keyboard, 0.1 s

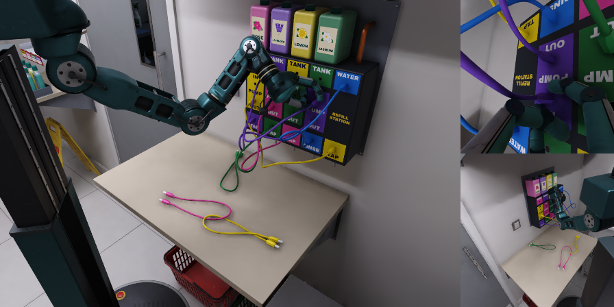R 237 429 878, 84 55 2, 20 -35 92, 38, tips 0 29 106, 23 13 152, -23 13 152. Base. Camera 1713, -1 56 83, 100 2 0

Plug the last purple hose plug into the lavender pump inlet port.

> a2 r3 x1
